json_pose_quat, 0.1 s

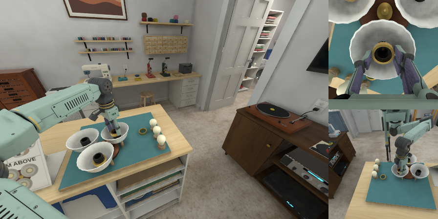R 740 68 122, 0 -1 -100, 84 54 -1, 49. Base. Camera 240 -31 530, 79 -29 -54, -34 -94 0
{"arm": {"position": [0.740, 0.068, 0.122], "rotation": [0.000, -0.478, -0.878, 0.003], "gripper": 0.049}, "base": [0.000, 0.000, 0.000]}

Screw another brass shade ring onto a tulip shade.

{"arm": {"position": [0.740, 0.068, 0.104], "rotation": [0.001, -0.478, -0.879, 0.003], "gripper": 0.040}}
